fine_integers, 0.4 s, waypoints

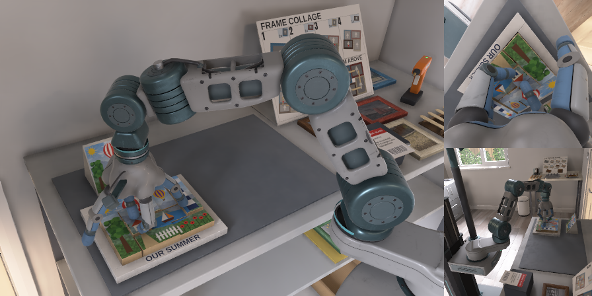R 457 431 60, 1 -1 -100, 100 -1 1, 20, tips 0 -20 156, 99 0 155, 0 19 156, -99 0 155. Camera -99 644 655, 66 -48 -58, -56 -83 5
45713,43067,5965,22223,21988,86,2015,0,-2001,15640,9946,0,15474,0,1914,15627,-9922,0,15479

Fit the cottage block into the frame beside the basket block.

45732,43049,8465,22302,22091,38,8508,0,-5211,15744,12243,0,13915,0,5214,15727,-12378,0,13813
